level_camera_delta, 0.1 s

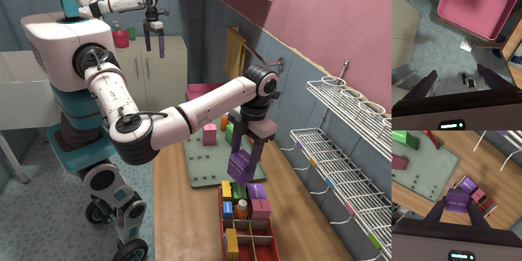R 148 489 491, 0 100 1, 53 1 -85, 63. L -220 461 1313, 0 100 0, 65 0 -76, 128. Base. Camera 687, 1 61 79, 100 -2 0

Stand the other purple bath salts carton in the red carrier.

R515501449500519499494 L500500500 B500500500
